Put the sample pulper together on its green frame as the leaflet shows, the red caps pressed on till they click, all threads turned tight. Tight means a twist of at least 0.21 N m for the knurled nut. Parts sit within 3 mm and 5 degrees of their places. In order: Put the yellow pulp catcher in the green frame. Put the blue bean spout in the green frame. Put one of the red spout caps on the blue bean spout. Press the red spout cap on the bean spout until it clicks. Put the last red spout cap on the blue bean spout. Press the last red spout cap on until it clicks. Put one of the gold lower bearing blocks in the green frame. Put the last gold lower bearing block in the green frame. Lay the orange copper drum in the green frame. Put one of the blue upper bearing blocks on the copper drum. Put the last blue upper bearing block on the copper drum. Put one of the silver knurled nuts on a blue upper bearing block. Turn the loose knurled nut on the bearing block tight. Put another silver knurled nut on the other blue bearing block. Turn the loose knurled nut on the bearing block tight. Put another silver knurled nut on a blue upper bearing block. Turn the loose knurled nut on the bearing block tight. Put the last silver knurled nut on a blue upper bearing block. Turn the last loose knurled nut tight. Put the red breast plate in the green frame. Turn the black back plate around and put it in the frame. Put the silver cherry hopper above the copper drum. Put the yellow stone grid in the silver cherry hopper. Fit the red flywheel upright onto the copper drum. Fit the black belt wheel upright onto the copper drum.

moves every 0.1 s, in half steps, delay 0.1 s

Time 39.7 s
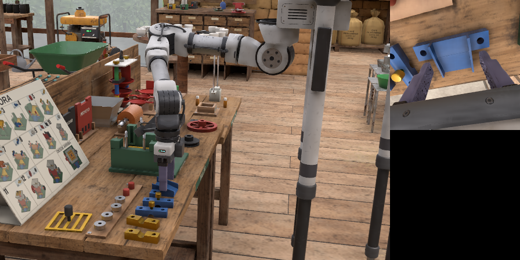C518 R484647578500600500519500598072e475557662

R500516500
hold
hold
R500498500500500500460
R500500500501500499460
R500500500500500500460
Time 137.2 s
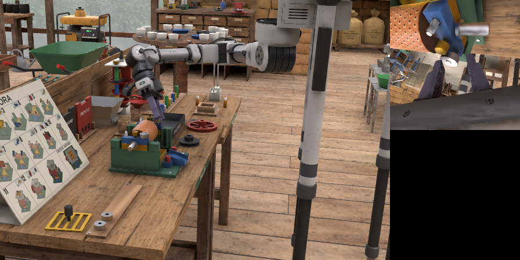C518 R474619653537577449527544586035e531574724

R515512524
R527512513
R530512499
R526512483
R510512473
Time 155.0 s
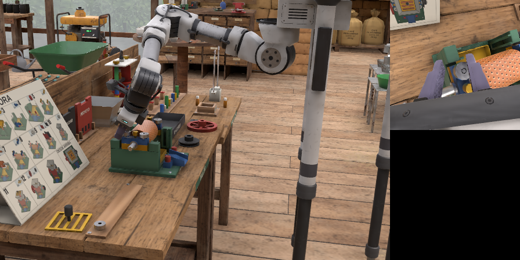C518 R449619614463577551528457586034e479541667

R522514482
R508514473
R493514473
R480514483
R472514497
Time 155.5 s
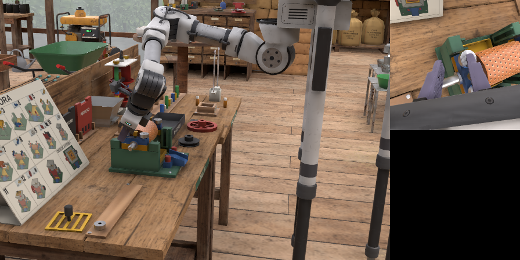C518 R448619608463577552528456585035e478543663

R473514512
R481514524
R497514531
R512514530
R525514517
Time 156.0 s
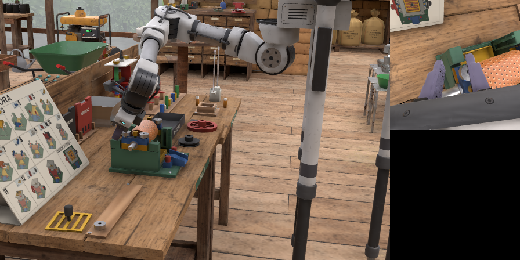C518 R446619613463578551528457586034e479542667

R530514502
R524514488
R515514478
R499514473
R485514476
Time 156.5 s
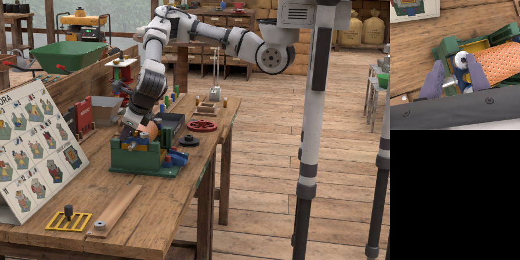C518 R450619610463577552528456585035e478542664

R475514488
R472514502
R477514519
R488514528
R505514531
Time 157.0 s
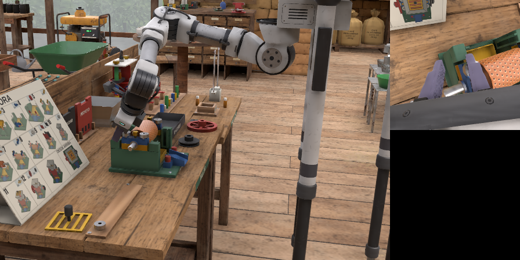C518 R445619612463578551528457586034e478542665

R519514526
R528514509
R528514495
R520514481
R508514473
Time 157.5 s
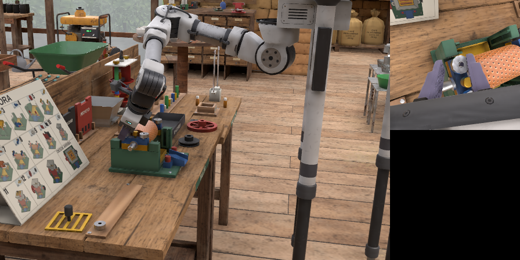C518 R450619612463577551528456586035e479542666

R492514474
R479514478
R472514494
R472514508
R478514524
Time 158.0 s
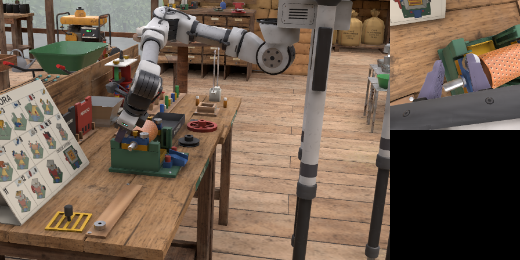C518 R447619609464578552528456585034e478543663

R490514532
R509516530
R521514522
R518506510
R510496504494496494500
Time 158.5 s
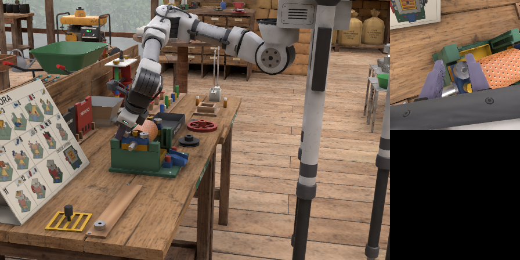C518 R448619614463578550527457586033e479542667

R506492503483476477500
R504490501472454460500
R506494500467442451500
R506498500467440449500
R504504501467440449500
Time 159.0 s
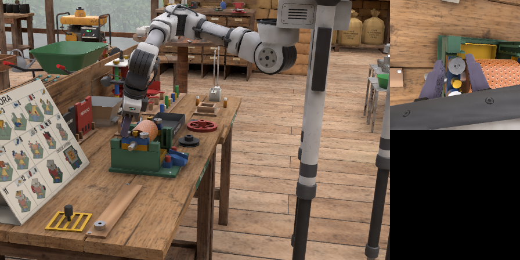C518 R450618614484598515471481594033e488544687

R506506503468438453500e523562553
R504510501482434470500
R503512500495434489483
R503508497499456499500
hold
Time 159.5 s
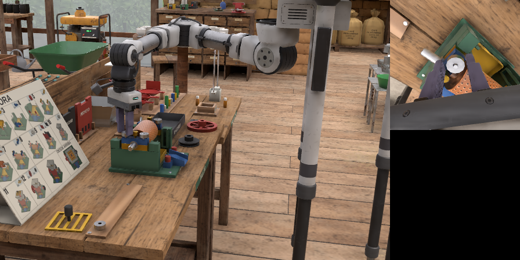C518 R451620614501600500428501570028e491553694

hold
R500500500501506501500
R499500501500538500500
R497500503500572500500
R499500504501588499500
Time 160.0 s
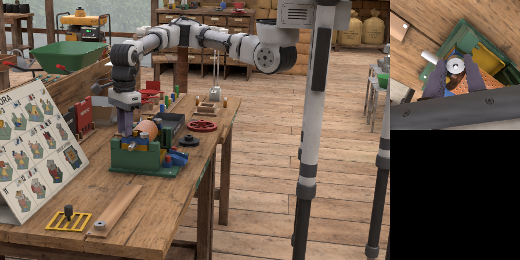C518 R450620614501600500449500586028e491553694

R499500504501584499500
R497500503500552500500
R499500501501520501500
hold
hold
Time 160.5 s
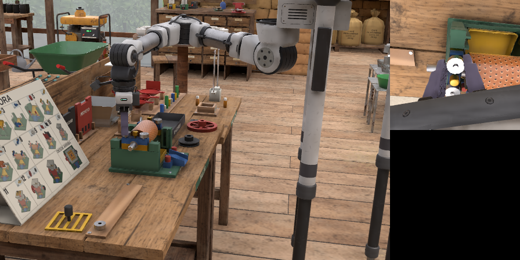C518 R450620615500600501487499599026e491551694

R500500503500540500500
R500500503500572500500e501498501
R500500503500554500500
R500502503500520500500
hold
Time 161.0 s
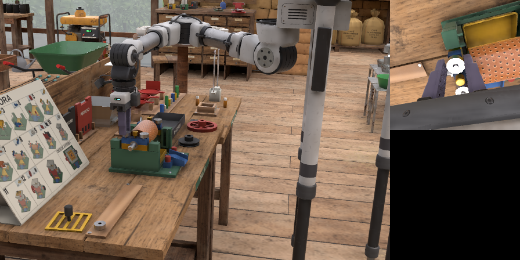C518 R450620615500600500522500598027e491551694

R499502501500502500500
R499502501500502500510
R499502501500500500506
hold
hold
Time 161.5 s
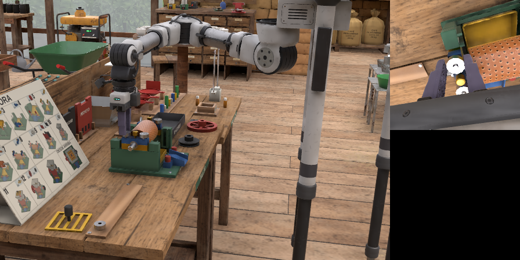C518 R450620615501600500523500597037e491551694

R501496499
R501476496
R500460486500500500507
R498460449500498500500
R497472411500496500500
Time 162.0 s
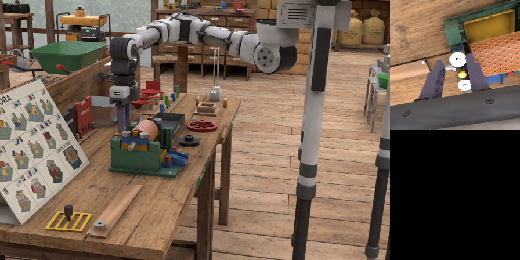C518 R450612608500600500522500598039e489548691

R495492385500494500500
R494510375500494500500
R494518373500494500500
R495520371500494500500
R495520371499494501500
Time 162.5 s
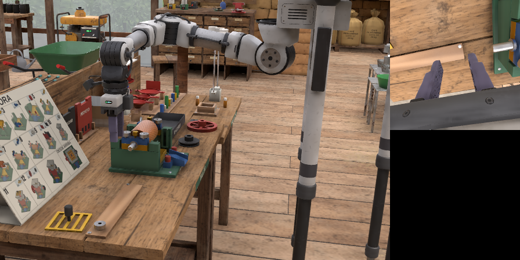C518 R448615577501600501517499599040e476549662

R496522373499494501500
R495524374499494501500
R494526373499494501500
R492528374499492501500
R494532375499492501500
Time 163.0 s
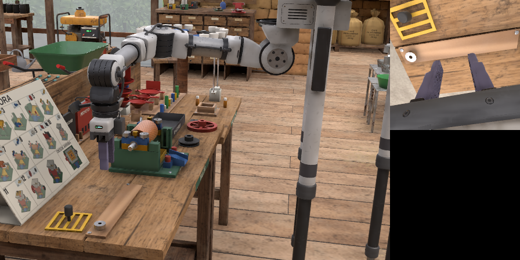C518 R447622539501600500510500600040e474555627

R495540385
R495546399499496501500
R495544435
R496538467
R496522490
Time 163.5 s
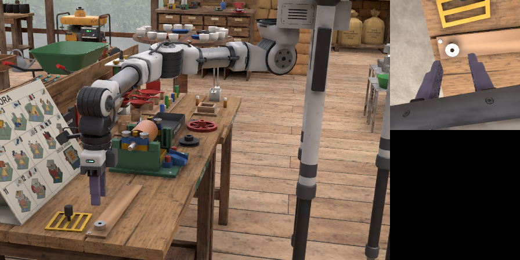C518 R446632520501600500507500600040e481563602

hold
R499502501
hold
hold
hold
R500512500500492500500
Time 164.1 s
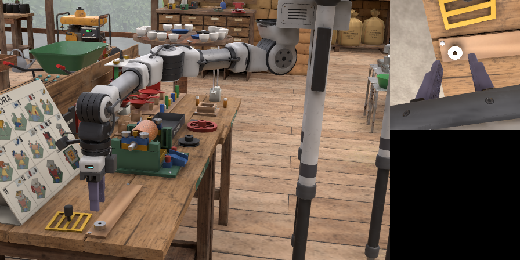C518 R446633520500600500507500600040e481564602

R500528500500484500500
R500544497500480500500
R500552497500482500500
R500544500
R499528501
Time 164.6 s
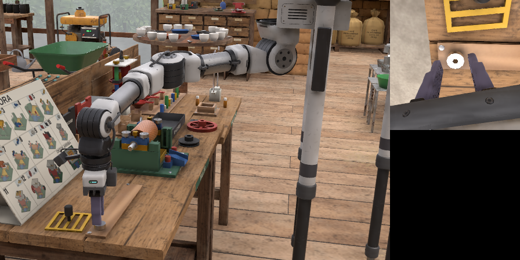C518 R446645520500600500493500600040e482570601

R500512500
hold
hold
R500500500500500500460
hold
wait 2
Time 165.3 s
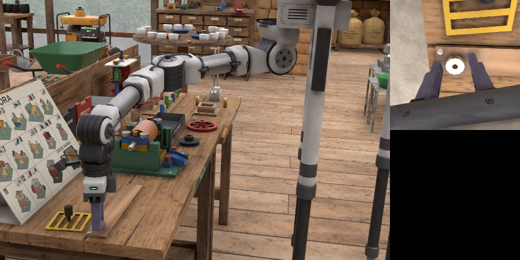C518 R446646520500600500493500600028e482570600

hold
hold
hold
hold
R500478500
R501450504
